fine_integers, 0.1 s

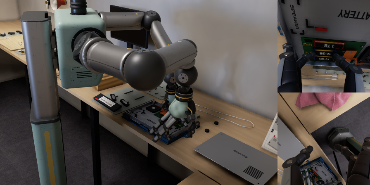R 354 -381 960, 0 -1 -100, -100 0 0, 59, tips 0 -39 145, 23 102 129, 0 38 146, -23 103 129. L 493 -27 824, 20 9 -97, -45 89 -1, 44, tips 0 32 145, 23 -90 139, 0 -30 146, -23 -87 140. Base. Camera -44 -1178 1532, 26 87 -42, 96 -28 2
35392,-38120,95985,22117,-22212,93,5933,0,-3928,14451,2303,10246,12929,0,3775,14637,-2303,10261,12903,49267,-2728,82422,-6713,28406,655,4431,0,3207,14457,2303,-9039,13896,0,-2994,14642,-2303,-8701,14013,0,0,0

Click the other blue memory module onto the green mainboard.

35419,-38138,95982,22109,-22202,106,6062,0,-3964,14452,2303,10235,12946,0,3809,14641,-2303,10225,12949,49198,-2755,82692,-6698,28417,858,2941,0,2968,14491,2303,-9366,13619,0,-2321,14500,-2303,-8668,14031,-1,-5,-1
